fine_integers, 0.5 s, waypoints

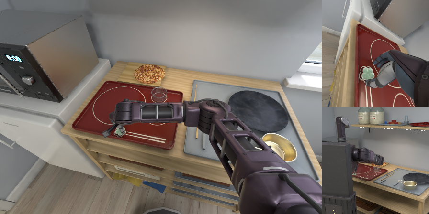R 499 105 859, 0 0 -100, 86 52 0, 47, tips 13 9 105, 18 69 105, 3 69 105, -10 70 102, -23 72 92. Base. Head -10 48. Camera 129 -15 1380, 65 -11 -75, -17 -98 0
49884,10485,85918,-15440,-27331,-5,4720,1256,941,10482,1817,6914,10530,280,6929,10509,-1045,6961,10242,-2327,7164,9206,0,0,0,-1745,8461

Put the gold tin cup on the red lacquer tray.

49951,10529,90191,-15441,-27335,20,4754,1256,956,10484,1813,6904,10529,284,6942,10508,-1042,6981,10243,-2318,7161,9207,-34,33,-2,-1746,8461
